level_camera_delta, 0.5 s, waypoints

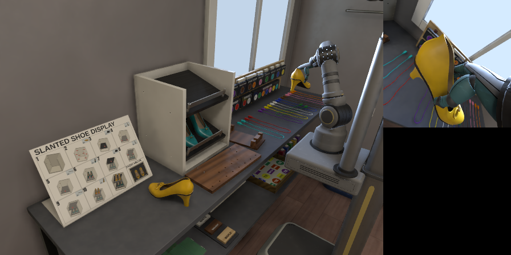R 655 467 1572, -4 100 1, -64 -3 77, 49, tips 13 9 104, 20 70 105, 5 71 105. Base. Camera 773, 1 45 89, 100 -2 0

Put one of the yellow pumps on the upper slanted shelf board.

R483400475499513502485t502525495i499487499m500486497 B500500500
